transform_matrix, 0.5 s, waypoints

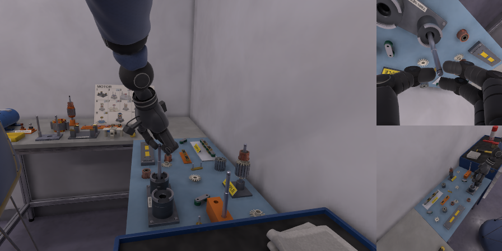R 588 -130 169, 37 35 -86, -32 92 24, 7, tips 0 -17 159, 15 15 160, -15 10 158. Base. Camera 373 -699 417, 46 84 -28, 88 -47 4
matrix: -0.874 -0.319 0.366 0.588 -0.188 0.917 0.351 -0.130 -0.447 0.238 -0.862 0.169; gripper: 0.007; thumb: 0.000 -0.017 0.159; index: 0.015 0.015 0.160; middle: -0.015 0.010 0.158
base: 0.000 0.000 0.000

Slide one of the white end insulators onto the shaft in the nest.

matrix: -0.904 -0.297 0.308 0.619 -0.209 0.935 0.287 -0.056 -0.373 0.195 -0.907 0.185; gripper: 0.046; thumb: 0.000 -0.035 0.159; index: 0.015 0.034 0.160; middle: -0.015 0.034 0.160
